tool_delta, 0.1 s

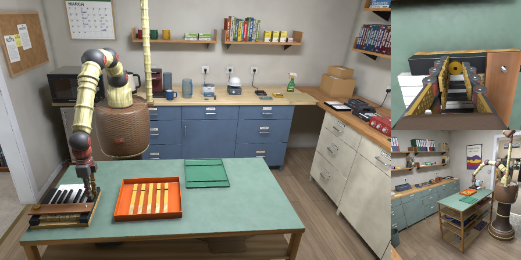R -468 778 940, 0 100 1, 9 1 -100, 22. Base. Camera 853, 1 42 91, 100 -2 0

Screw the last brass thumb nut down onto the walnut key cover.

R500500491500500500494 B500500500
